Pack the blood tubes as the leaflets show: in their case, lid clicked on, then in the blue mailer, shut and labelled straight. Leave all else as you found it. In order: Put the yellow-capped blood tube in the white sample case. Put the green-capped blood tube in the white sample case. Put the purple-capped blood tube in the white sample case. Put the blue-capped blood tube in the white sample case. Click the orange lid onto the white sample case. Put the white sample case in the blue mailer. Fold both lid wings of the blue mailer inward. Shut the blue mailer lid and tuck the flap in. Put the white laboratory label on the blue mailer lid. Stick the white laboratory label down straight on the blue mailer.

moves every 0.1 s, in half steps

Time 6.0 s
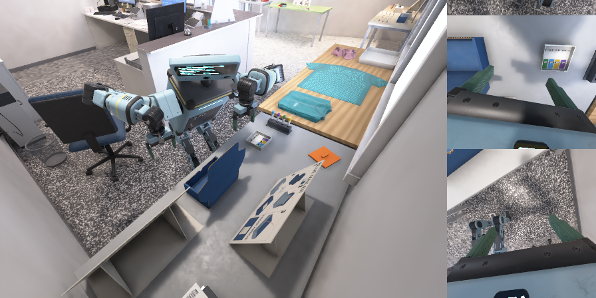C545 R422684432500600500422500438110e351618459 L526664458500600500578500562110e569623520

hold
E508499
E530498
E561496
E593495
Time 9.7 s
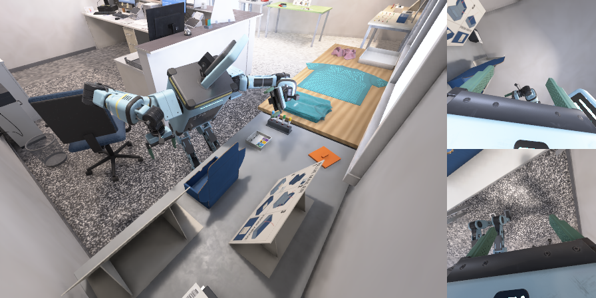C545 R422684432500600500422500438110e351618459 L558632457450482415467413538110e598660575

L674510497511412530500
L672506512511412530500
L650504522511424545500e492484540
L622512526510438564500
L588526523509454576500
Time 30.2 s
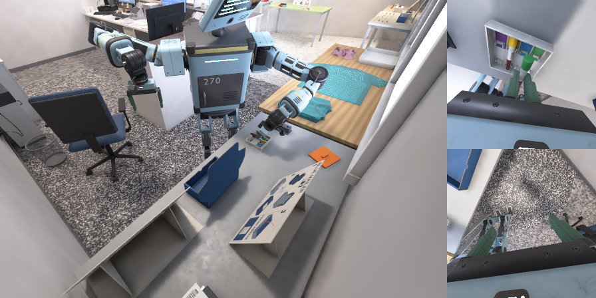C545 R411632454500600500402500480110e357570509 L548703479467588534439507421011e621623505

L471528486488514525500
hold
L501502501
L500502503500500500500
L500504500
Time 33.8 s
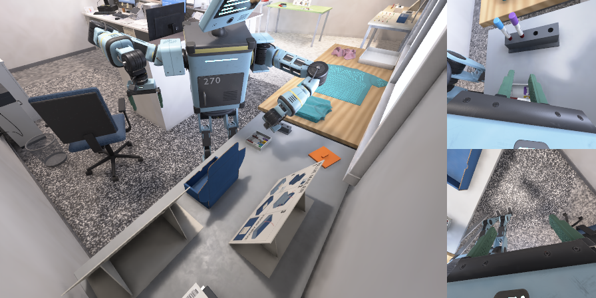C545 R411632454500600500402500480110e357570509 L572694496519574565563541434030e616613496

L546496550517458424500e481506479
L544504557514466430500
L539508560510476440500
L524506538504486463500
L508502512
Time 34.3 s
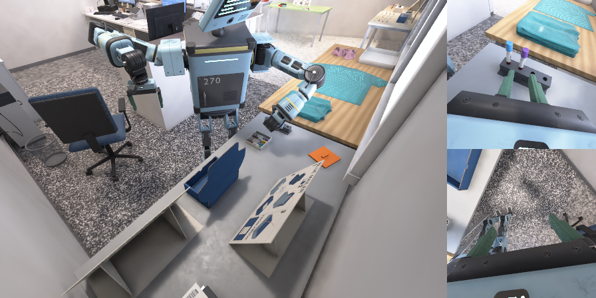C545 R411632454500600500402500480110e357570509 L582695509535550579592500460030e613616494

hold
hold
hold
L509516524
L516530547
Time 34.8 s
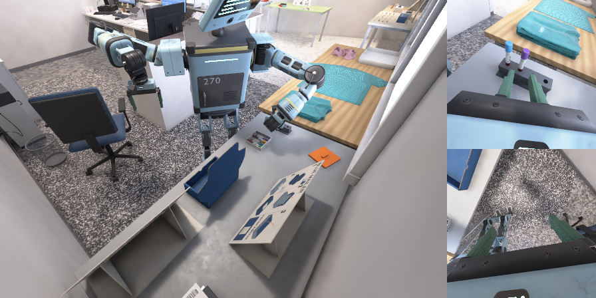C545 R411632454500600500402500480110e357570509 L584697513534550580592500460030e614616495

L520532552e525532536
L518526543e524528535
L514522536e515518525
L510518526e512516522
L505510514e509512516
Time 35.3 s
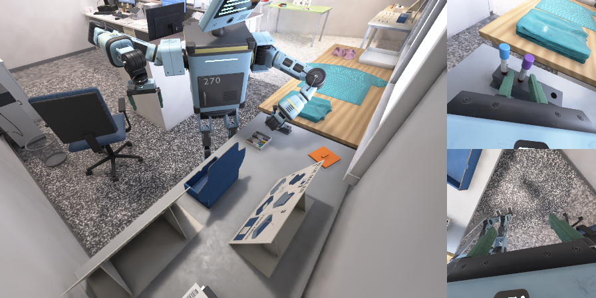C545 R411632454500600500402500480110e357570509 L588704523535550580592500460030e619623502

hold
R500500500
L501498499500500500469
hold
L500500500
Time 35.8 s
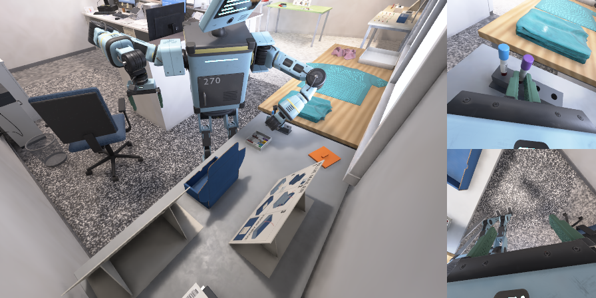C545 R411632454500600500402500480110e357570509 L588704523535550579592500460012e620623503

hold
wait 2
L500478500
L500456500
L499440499501500504500
L496438493501502513500
